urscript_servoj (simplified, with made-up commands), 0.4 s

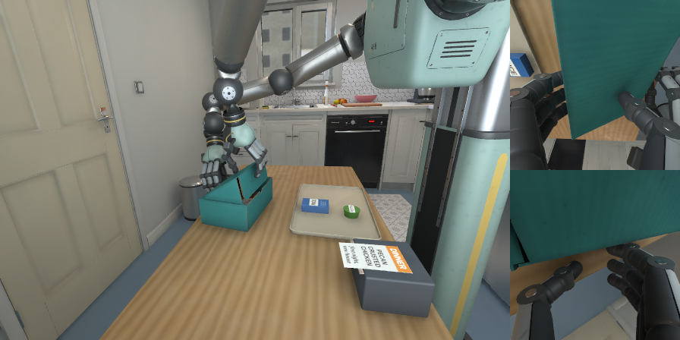R joints 62 20 -71 52 -72 3 43, 601 -68 45, -9 48 -87, 35 83 43, 30, tips 0 -25 144, 23 23 146, 0 23 146, -23 23 146. L joints 97 14 -119 92 -52 16 -28, 495 -6 133, -13 -22 -97, 95 -31 -6, 60, tips 0 38 145, 23 -40 146, 0 -39 146, -23 -39 146. Torso joints 708. Base. Camera 425 684 359, 6 -95 -32, -100 -5 -4
right: servoj([1.0741, 0.3504, -1.2346, 0.9090, -1.2537, 0.0470, 0.7436])
right: rq_move(195)
right: set_thumb([0.000, -0.025, 0.144])
right: set_index([0.023, 0.023, 0.146])
right: set_middle([0.000, 0.023, 0.146])
right: set_ring([-0.023, 0.023, 0.146])
left: servoj([1.6950, 0.2429, -2.0686, 1.6047, -0.9043, 0.2732, -0.4833])
left: rq_move(134)
left: set_thumb([0.000, 0.038, 0.145])
left: set_index([0.023, -0.040, 0.146])
left: set_middle([0.000, -0.039, 0.146])
left: set_ring([-0.023, -0.039, 0.146])
set_torso([0.708])
set_base([0.000, 0.000, 0.0000])

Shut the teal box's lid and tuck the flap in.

right: servoj([1.0738, 0.3501, -1.2350, 0.9106, -1.2554, 0.0478, 0.7430])
right: set_index([0.023, 0.024, 0.147])
right: set_ring([-0.023, 0.022, 0.146])
left: servoj([1.6705, 0.3293, -2.0835, 1.7871, -0.8052, -0.0133, -0.4564])
left: rq_move(144)
left: set_index([0.023, -0.032, 0.146])
left: set_middle([0.000, -0.034, 0.146])
left: set_ring([-0.023, -0.036, 0.147])
set_base([0.000, 0.000, -0.0004])
